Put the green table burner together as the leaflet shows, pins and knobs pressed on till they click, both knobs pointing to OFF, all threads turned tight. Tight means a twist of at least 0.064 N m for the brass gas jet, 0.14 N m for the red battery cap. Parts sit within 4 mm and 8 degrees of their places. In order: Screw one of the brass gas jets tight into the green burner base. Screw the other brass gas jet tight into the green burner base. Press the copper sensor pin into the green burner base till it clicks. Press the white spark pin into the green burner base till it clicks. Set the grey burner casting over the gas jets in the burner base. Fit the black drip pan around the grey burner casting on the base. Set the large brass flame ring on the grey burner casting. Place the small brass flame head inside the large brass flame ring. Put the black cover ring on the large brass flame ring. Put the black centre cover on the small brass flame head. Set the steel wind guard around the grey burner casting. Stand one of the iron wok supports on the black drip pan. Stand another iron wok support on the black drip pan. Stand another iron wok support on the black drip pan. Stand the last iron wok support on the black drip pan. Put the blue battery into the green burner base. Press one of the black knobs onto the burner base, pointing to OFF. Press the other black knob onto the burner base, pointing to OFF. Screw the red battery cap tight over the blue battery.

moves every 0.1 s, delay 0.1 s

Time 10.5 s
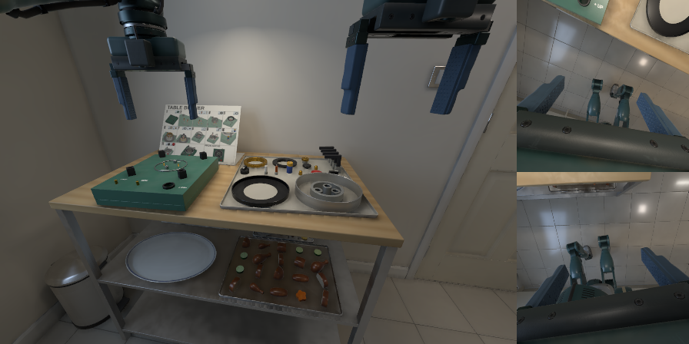C524 R545508317500600499600500503110e590480263 L455514350500600501600500503110e434488284 E498524

hold
R500498500 L500498500
R500493500e500493500 L500493500e500493500
R500487500e500486500 L500487500e499486500
R500481500e500480500 L500481500e500480500
R500476500e499479500 L500476500e502480501
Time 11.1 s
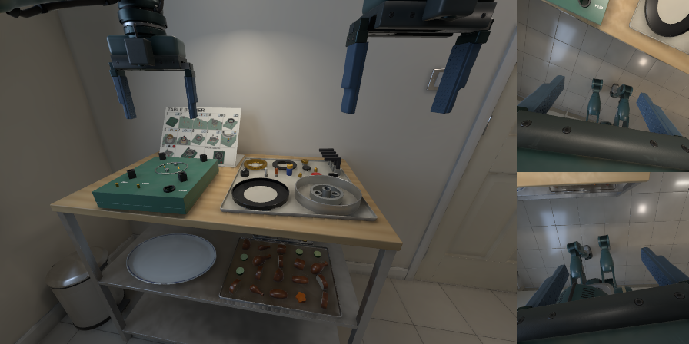C524 R545508317500600499600500503110e590481263 L455513350500600501600500503110e434489284 E498524

R500474500e498478501 L500474500e503480502
R500477500e499479501 L500477500e502480501
R500479500e500479500 L500479500e501479500
R500480500e500479500 L500479500e500479500
R500479500e500479500 L500479500e500479500
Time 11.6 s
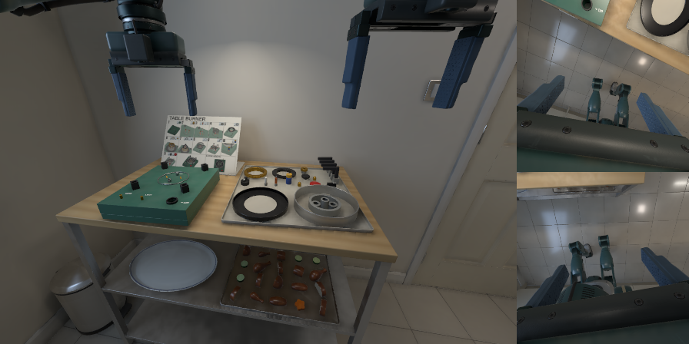C524 R545506317500600499600500503110e589481264 L455512350500600501600500503110e435490284 E498524

R500479500e500479500 L500480500e500479500
R500480500e500479500 L500480500e500479500
R500481500e500480500 L500480500e499479500
R500480500e500479500 L500479500e500479500
R500479500e500479500 L500479500e500479500
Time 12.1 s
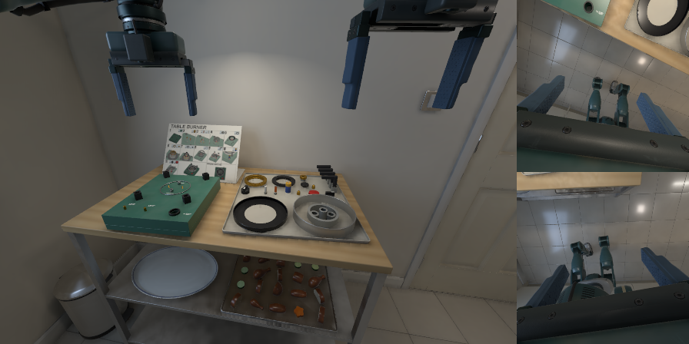C524 R545506317500600499600500503110e589481264 L455512350500600501600500503110e435490284 E498524

R500479500e500479500 L500480500e499479500
R500481500e501480500 L500481500e498479499
R500485500e502480500 L500485500e496478498
R500491500e502486500 L500490500e496484498
hold
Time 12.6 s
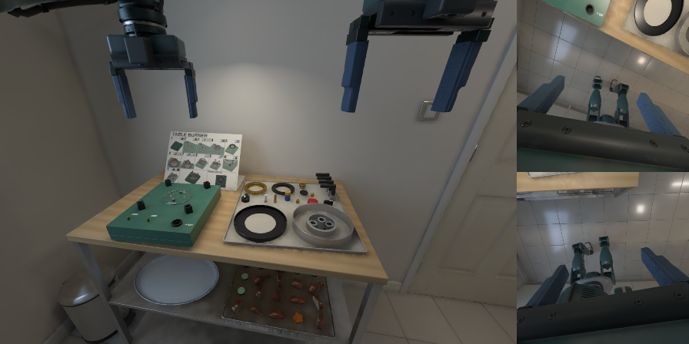C524 R545508317500600499600500503110e590481263 L455513350500600501600500503110e434489284 E498524

hold
hold
hold
L500500500
B502500502
B509501510
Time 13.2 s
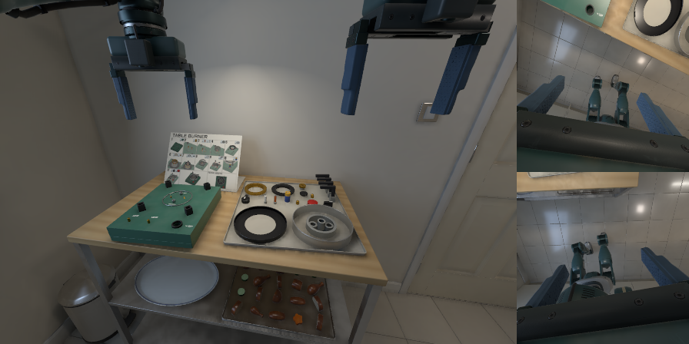C524 R545508317500600499600500503110e590480263 L455514350500600501600500503110e434488284 E498524

B520502523
B532504537
B543505549
B552507559
B559508566
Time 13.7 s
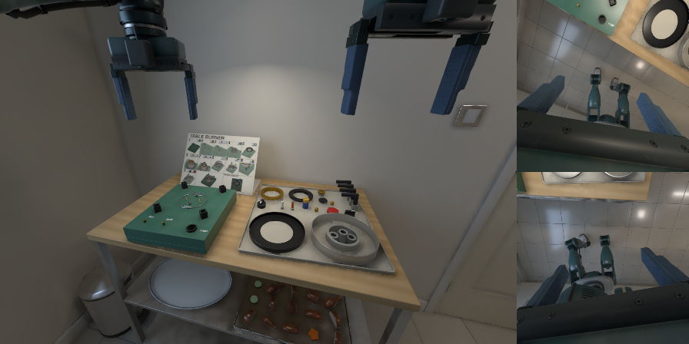C524 R545508317500600500600500503110e589480268 L455513350500600501600500503110e432488286 E498524

B564509572
B566510575
B566510576
B564510573
B559509568
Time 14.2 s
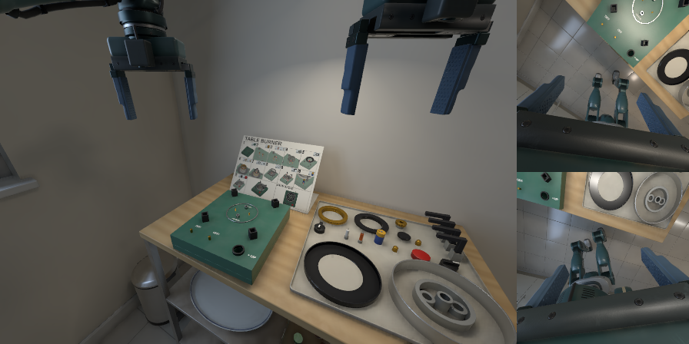C524 R545508317500600499600500503110e588480269 L455514350500600501600500503110e431488285 E498524

B552507560
B543505550
B534504538
B522503525
B510501512
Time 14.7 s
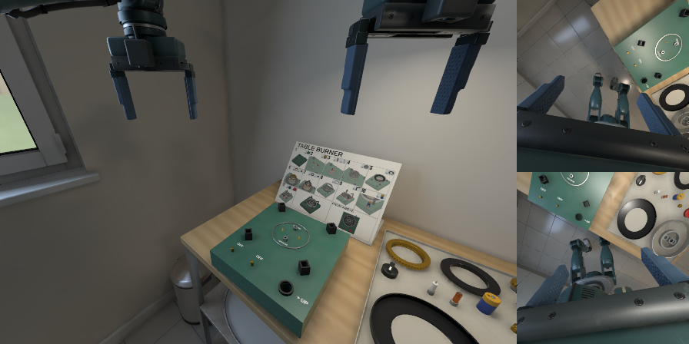C524 R545508317500600499600500503110e590480263 L455514350500600501600500503110e434488284 E498524

hold
hold
hold
hold
hold
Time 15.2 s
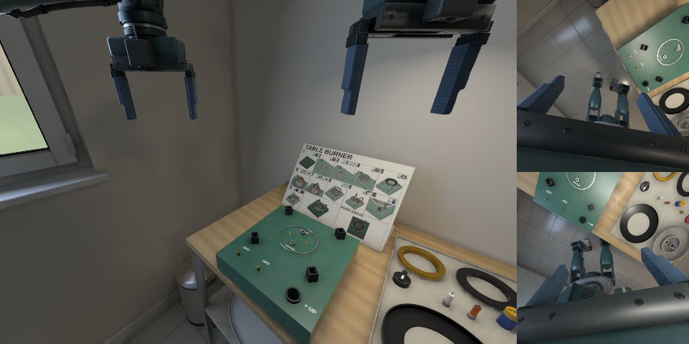C524 R545508317500600499600500503110e590480264 L455513350500600501600500503110e434488284 E498524

hold
hold
hold
E499500
E486506
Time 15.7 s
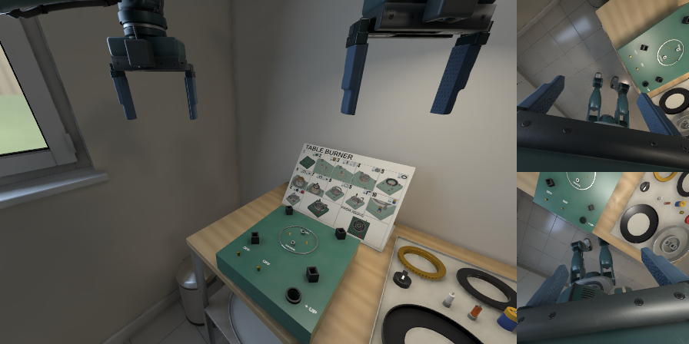C524 R545508317500600499600500503110e590480263 L455514350500600501600500503110e434488284 E498524

E459517
E425530
E397542
E384547
E389545
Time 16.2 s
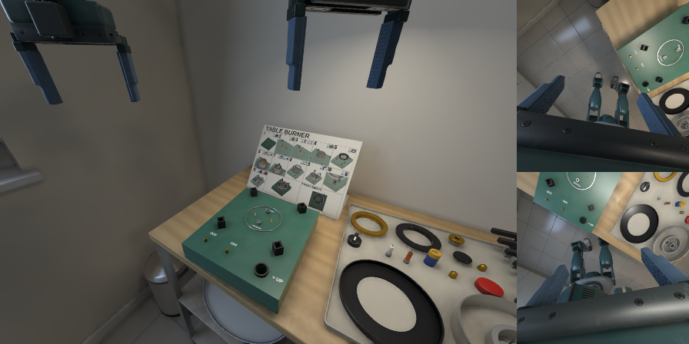C530 R522506326500600499596500528110e579478285 L426511336500600501596500528110e422486266 E484530

E413535
hold
hold
hold
hold
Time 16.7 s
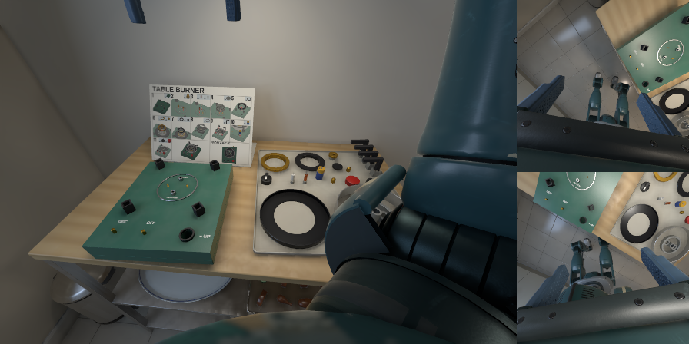C540 R481502327500600499576500565110e549474313 L389508297499600501576500565110e414483232 E460540

hold
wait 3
R500502502500499500500
R500505506499496501500
R500509511497492502500
R501514517496489502500e504515521
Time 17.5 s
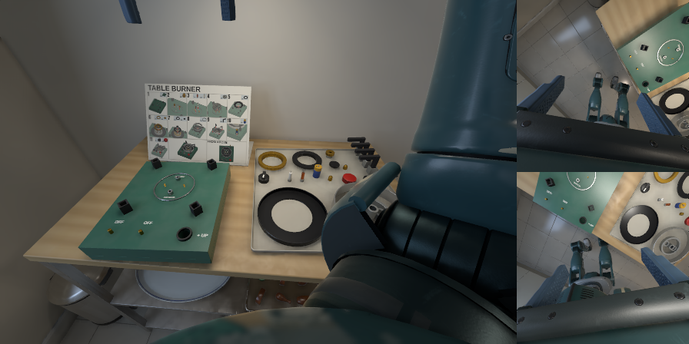C540 R480503328500600499574501568110e549475315 L389508296499600501576500565110e415483231 E459540

R502519523496487503500e505521527
R504524528495484504500e508527530
R506529531495482506500e511532531
R508534535495481507500e514537531
R512539539496481508500e517542530
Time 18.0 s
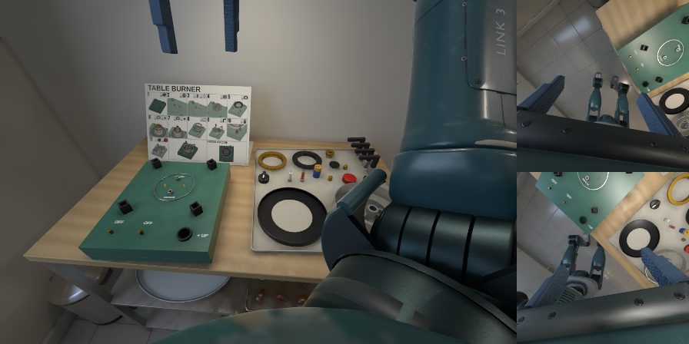C540 R481514341494599490553512584110e552487329 L389508296499600501576500565110e415483231 E459540

R517544541497481509500e521547527
R523548542498482510500e526550522
R530551542499484510500e529551516
R537553541502485508500e533550508
R544555539504487507500e535547501
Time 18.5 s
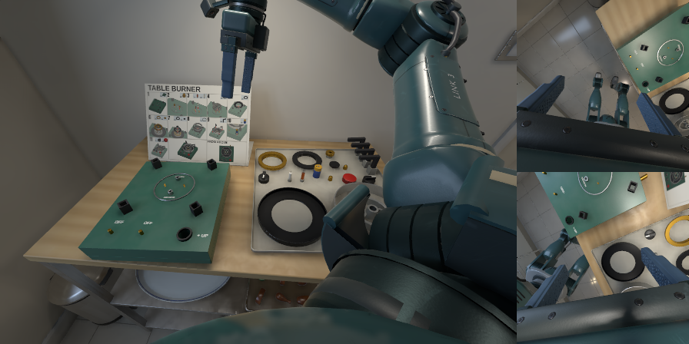C540 R492538362483597481520523595110e564512341 L389508296500600501576500565110e414483231 E459540

R551554535505488505500e537543494
R558551531506489503500e539538487
R563547526508491500500e538531482
R567542520509492497500e537524479
R568535515508492495500e534517476
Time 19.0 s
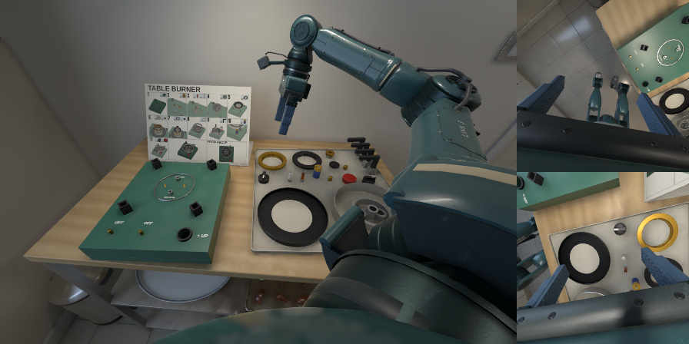C540 R521566380479597486498514599110e584534337 L389508296500600501576500565110e414483231 E459540

R566527511507492493500
R562521507507493492500
R556515503506494492500
R548509501505495492500
R538505500503496493500e513497485 Le500500500
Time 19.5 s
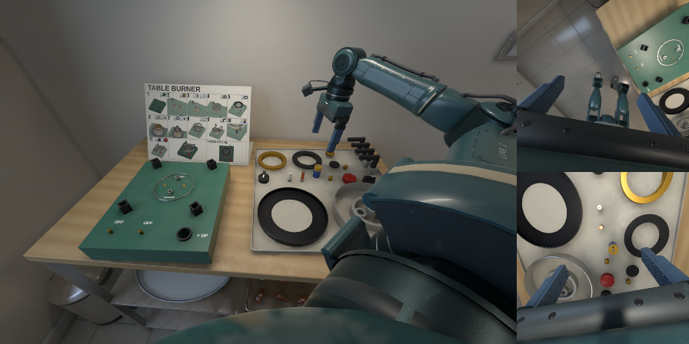C540 R555580385492600496485502599110e599539325 L389508296500600501576500565110e414483231 E459540

R527503499502497495500
R516502499501499496500
R506500500
hold
hold
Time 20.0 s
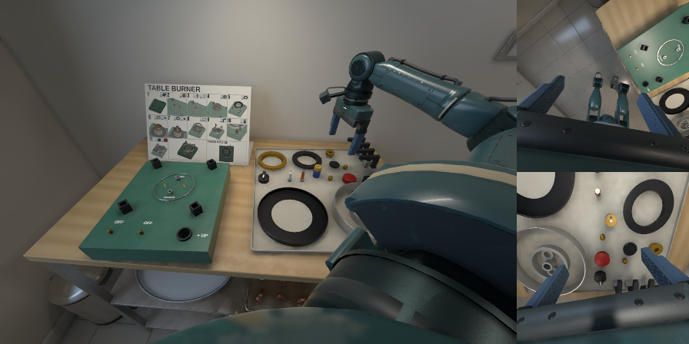C540 R567581384500600500481500598110e603539320 L389508296499600501576500565110e414483231 E459540

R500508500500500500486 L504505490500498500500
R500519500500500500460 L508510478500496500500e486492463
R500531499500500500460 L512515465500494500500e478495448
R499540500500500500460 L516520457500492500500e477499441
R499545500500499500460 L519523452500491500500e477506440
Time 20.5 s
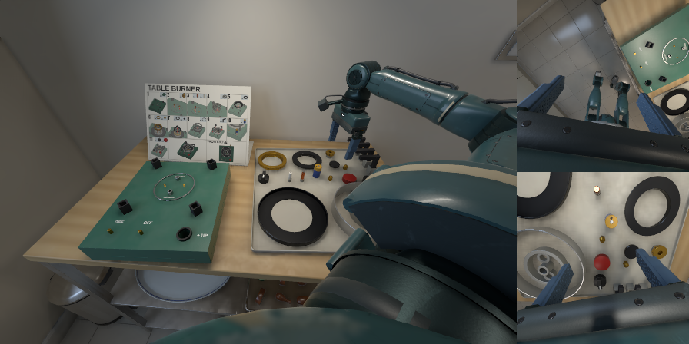C540 R567589384500600500481500598091e604539319 L392512287499600500572500569110e409480218 E459540

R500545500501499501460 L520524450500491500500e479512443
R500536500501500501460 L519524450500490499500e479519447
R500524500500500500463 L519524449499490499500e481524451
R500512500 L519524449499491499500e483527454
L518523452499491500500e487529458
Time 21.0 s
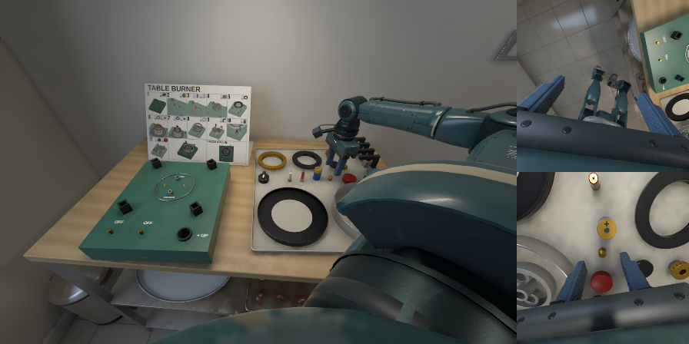C540 R568609384500600500480500598046e603539320 L401524261499600501559499581110e398488188 E459540

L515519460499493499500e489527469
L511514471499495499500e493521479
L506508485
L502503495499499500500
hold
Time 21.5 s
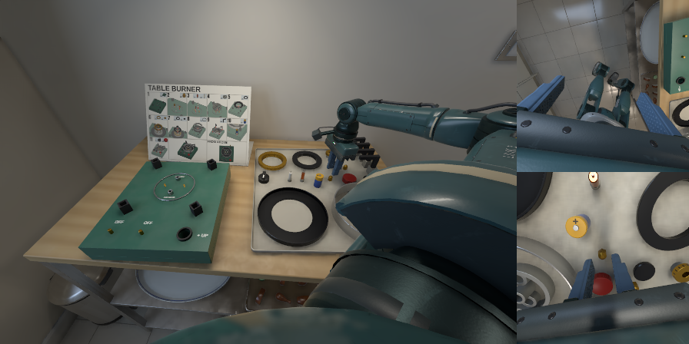C540 R568610384500600500480500598027e603539320 L408533243499600501549499587110e394500172 E459540

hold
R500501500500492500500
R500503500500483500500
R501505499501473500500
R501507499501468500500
